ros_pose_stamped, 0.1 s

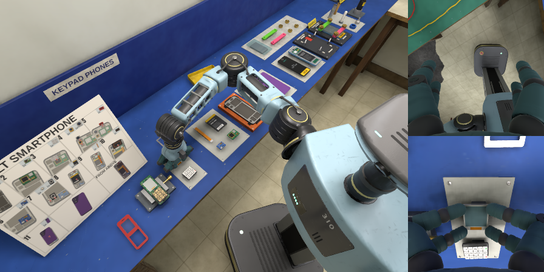R 405 -343 807, 1 0 -100, -86 -50 0, 23, tips 19 -20 109, 19 20 109, -19 20 109, -19 -20 109. L 363 194 1124, 0 0 -100, 0 -100 0, 112, tips 19 66 131, 19 -66 131, -19 -66 131, -19 66 131. Base. Camera 434 82 1600, -17 -53 -83, -96 28 2
right_pose: {position: {x: 0.4054, y: -0.3425, z: 0.8071}, orientation: {x: -0.867, y: 0.498, z: -0.003, w: 0.001}}
right_gripper: {position: 0.0234}
right_thumb: {thumb_x: 0.0186, thumb_y: -0.0195, thumb_z: 0.1088}
right_index: {index_x: 0.0186, index_y: 0.0201, index_z: 0.1090}
right_middle: {middle_x: -0.0186, middle_y: 0.0201, middle_z: 0.1091}
right_ring: {ring_x: -0.0186, ring_y: -0.0199, ring_z: 0.1088}
left_pose: {position: {x: 0.3629, y: 0.1939, z: 1.1239}, orientation: {x: 1.000, y: 0.000, z: -0.001, w: 0.000}}
left_gripper: {position: 0.1117}
left_thumb: {thumb_x: 0.0186, thumb_y: 0.0661, thumb_z: 0.1310}
left_index: {index_x: 0.0186, index_y: -0.0661, index_z: 0.1310}
left_middle: {middle_x: -0.0186, middle_y: -0.0661, middle_z: 0.1310}
left_ring: {ring_x: -0.0186, ring_y: 0.0661, ring_z: 0.1310}
base: {forward: 0.0000, left: 0.0000, turn_left: 0.000}

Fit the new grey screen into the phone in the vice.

right_pose: {position: {x: 0.4056, y: -0.3422, z: 0.8072}, orientation: {x: -0.867, y: 0.498, z: -0.002, w: 0.001}}
right_gripper: {position: 0.0183}
right_thumb: {thumb_x: 0.0186, thumb_y: -0.0172, thumb_z: 0.1073}
right_index: {index_x: 0.0186, index_y: 0.0157, index_z: 0.1065}
right_middle: {middle_x: -0.0186, middle_y: 0.0156, middle_z: 0.1066}
right_ring: {ring_x: -0.0186, ring_y: -0.0155, ring_z: 0.1063}
left_pose: {position: {x: 0.3629, y: 0.1937, z: 1.1239}, orientation: {x: 1.000, y: 0.000, z: -0.001, w: 0.000}}
base: {forward: 0.0002, left: 0.0000, turn_left: 0.000}
